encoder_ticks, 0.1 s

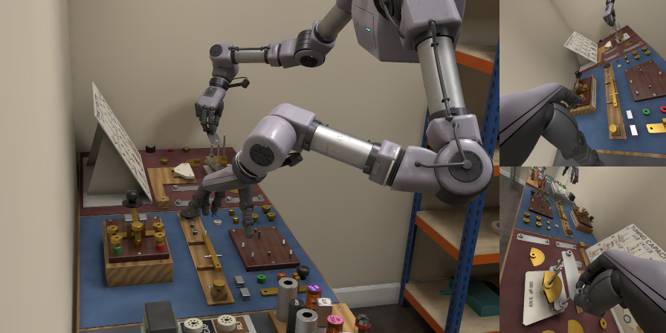R joints 14 47 60 85 -81 -89, 417 -546 140, 1 4 -100, 47 88 4, 6, tips 15 36 123, 21 58 125, 5 54 124, -12 43 55, -28 40 51. L joints -17 37 127 56 -68 -30, 368 288 210, 3 -4 -100, -64 77 -5, 96, tips 15 12 123, 26 -105 124, 5 -106 125, -16 -106 122, -40 -102 103. Torso joints 586. Base. Camera 390 1381 721, -5 -94 -34, -100 3 5
2211,2586,2728,3019,1124,1033,6,15,36,123,21,58,125,5,54,124,-12,43,55,-28,40,51,1857,2468,3490,2680,1275,1705,96,15,12,123,26,-105,124,5,-106,125,-16,-106,122,-40,-102,103,586,0,0,2048

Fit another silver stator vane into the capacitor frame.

2254,2562,2676,2977,1083,986,0,18,56,115,20,45,120,5,49,121,-12,43,56,-27,39,52,1856,2468,3490,2680,1276,1705,96,15,12,123,26,-105,124,5,-106,125,-16,-106,122,-40,-102,103,586,0,0,2048
